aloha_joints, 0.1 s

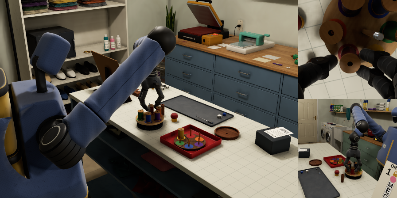R joints 126 -9 -111 87 -67 38 11, 659 282 88, -4 -4 -100, -100 7 3, 33, tips 0 -28 177, 15 29 178, -15 26 178. Torso joints 462. Camera -105 -1404 899, 38 84 -38, 91 -41 -2
[2.193, -0.158, -1.937, 1.525, -1.162, 0.669, 0.186, 0.22, 0.000, -0.028, 0.177, 0.015, 0.029, 0.178, -0.015, 0.026, 0.178, 0.462]

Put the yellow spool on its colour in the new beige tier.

[2.193, -0.158, -1.937, 1.525, -1.162, 0.669, 0.186, 0.28, 0.000, -0.033, 0.177, 0.015, 0.032, 0.178, -0.015, 0.031, 0.178, 0.462]
